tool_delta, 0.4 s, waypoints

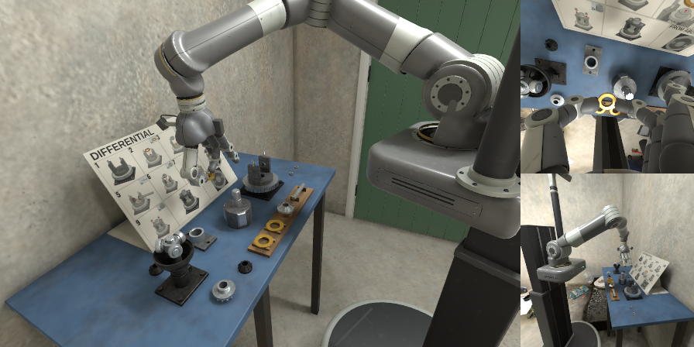R -153 332 621, 3 100 6, 35 -7 94, 23, tips 0 -25 157, 30 99 175, 0 22 160, -30 102 174. Base. Camera 520, -3 47 88, 100 7 0

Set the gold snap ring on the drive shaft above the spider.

R503376500501502473486t500505498i500500500m500492497r500506496 B500500500
